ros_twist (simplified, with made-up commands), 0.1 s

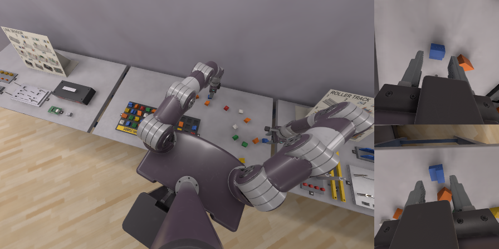R 440 -361 63, 1 0 -100, -93 -36 -1, 48. L 595 131 58, 0 0 -100, -94 -34 0, 48. Base. Camera -6 25 883, 32 17 -93, 47 -88 0

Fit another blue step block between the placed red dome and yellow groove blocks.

right_twist: {linear: {x: 0.000, y: 0.000, z: 0.000}, angular: {x: 0.00, y: 0.00, z: 0.00}}
right_gripper: {position: 0.048}
left_twist: {linear: {x: -0.001, y: 0.006, z: -0.084}, angular: {x: 0.00, y: 0.00, z: 0.00}}
left_gripper: {position: 0.048}
cmd_vel: {linear: {x: 0.000, y: 0.000}, angular: {z: 0.00}}
